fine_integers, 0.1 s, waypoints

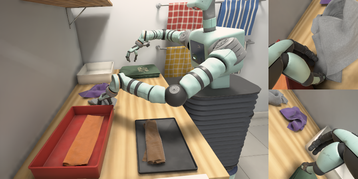R 497 -275 955, 9 0 -100, 98 20 8, 28, tips 12 19 104, 18 60 105, 4 60 105. L 670 133 794, 0 0 -100, -97 23 0, 28, tips 12 -19 104, 17 -60 106, 4 -60 105. Base. Camera 527 884 1258, -3 -90 -43, -100 5 -5
49682,-27511,95502,19422,23810,792,2849,1239,1884,10439,1773,5981,10531,375,6004,10515,67009,13337,79416,19492,-24629,-84,2808,1243,-1900,10425,1745,-5963,10560,360,-5972,10538,0,0,0

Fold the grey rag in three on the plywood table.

49677,-27439,95526,19538,23716,858,2852,1250,1864,10441,1771,5984,10529,378,6007,10512,67024,13437,79120,19494,-24634,-78,2801,1261,-1941,10425,1739,-5912,10557,365,-5933,10534,-4,-98,-1
